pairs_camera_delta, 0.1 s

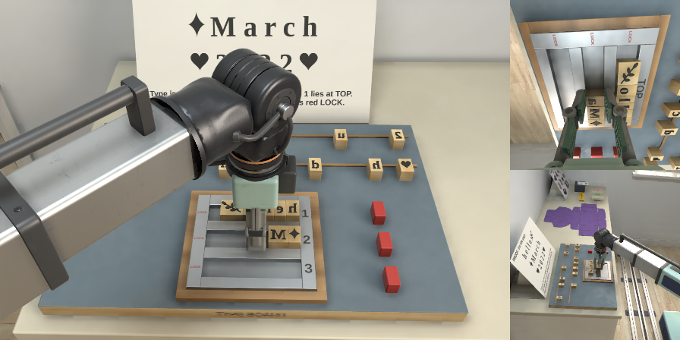R 2 81 653, 1 70 72, 2 -72 70, 27. Camera 584, -1 -70 -72

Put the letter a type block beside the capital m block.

position x=+3 y=+2 z=+3 rotation rx=+0.0 ry=+0.1 rz=+0.0 grip=-9
